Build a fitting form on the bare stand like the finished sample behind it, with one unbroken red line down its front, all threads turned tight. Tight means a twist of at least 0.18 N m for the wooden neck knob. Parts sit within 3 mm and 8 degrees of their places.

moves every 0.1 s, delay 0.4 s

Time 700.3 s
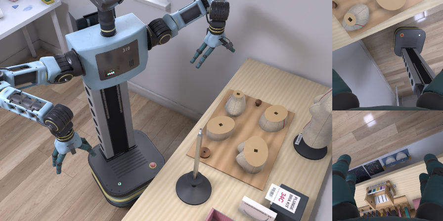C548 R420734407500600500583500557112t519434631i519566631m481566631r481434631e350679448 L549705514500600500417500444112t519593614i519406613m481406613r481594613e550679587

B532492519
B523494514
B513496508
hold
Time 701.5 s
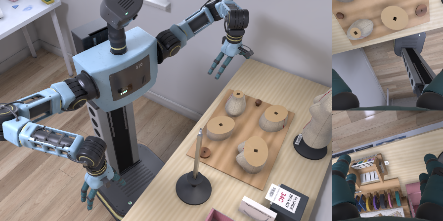C548 R448734379500600500575500566112t519434631i519566631m481566631r481434631e376679407 L563705501500600500425500434112t519593614i519406613m481406613r481594613e556679571

hold
hold
L501503493495500503500t500494504i500505504m500505504r500495504
L503508484489499506500e505512499
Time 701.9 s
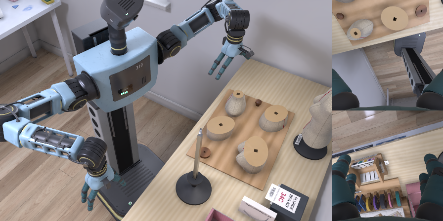C548 R448734379500600500575500566112t519434631i519566631m481566631r481434631e376679407 L563705501500600500425500434112t519593614i519406613m481406613r481594613e556679571

L505514471482498511500t500494504i500505504m500505504r500495504e508521500
L508519461475497515500t500497502i500505503m500505503r500495503e510529500
L510523453470496518500i500505503m500505503r500495503e508531503
L512526449467495520500t500497502i500503502m500503502r500498502
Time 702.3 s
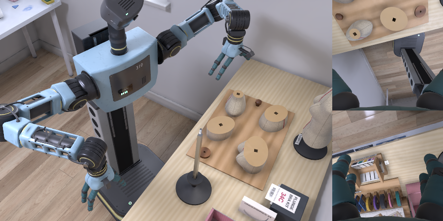C548 R448734379500600500575500566112t519434631i519566631m481566631r481434631e376679407 L563706499499600498425498434112t519590616i519408614m481408614r481593614e556679571

L512528446465493520500t500491505i500510507m500510507r500490507
L512529444464491520500t500498502i500504503m500504503r500496503
L514529444464489520500t500495503i500510506m500510506r500489506
L516530444464486520500t500505497i500497497m500497497r500503497
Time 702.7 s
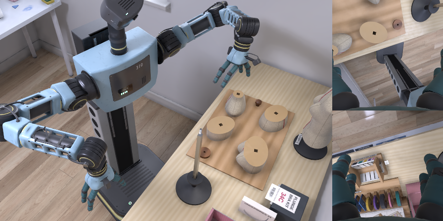C548 R448734379500600500575500566112t519434631i519566631m481566631r481434631e376679406 L565710488486596477428474435112t519586619i519413618m481413618r481587618e559686571

L518532444464483519500
L521534445465479518500
L527537448467472515500
L533540455472464510500
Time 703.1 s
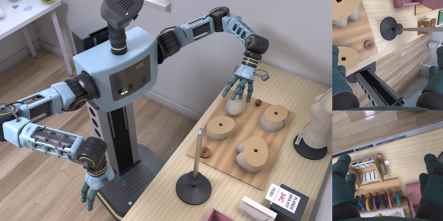C548 R448734379500600500575500566112t519434631i519566631m481566631r481434631e376679407 L568719470469576443443437447112t519581622i519419623m481419623r481581623e560693572

L539544472482455502500
L542544490492450494500
L540538510504449488500e499514503
L536531524512452484500e500506501
